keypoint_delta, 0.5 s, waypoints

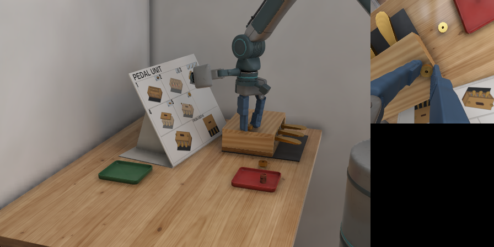R 195 468 1485, 1 100 -2, -91 0 -42, 24. Base. Camera 561, 1 30 95, 100 -2 0

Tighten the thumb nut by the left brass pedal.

R502501513488499456511500548 B500500500
